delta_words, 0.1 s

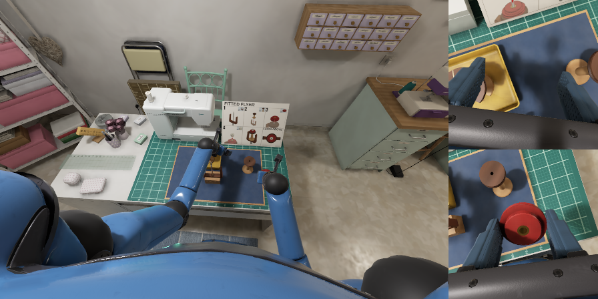R 193 708 335, 10 84 53, 98 0 -19, 57. L -11 800 545, 31 82 48, 84 0 -55, 94. Base. Camera 977, 0 83 56, 100 0 0

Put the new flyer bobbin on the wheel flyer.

R right 0 close 10 L right 54 down 3 near 15 cw 7 B500500500
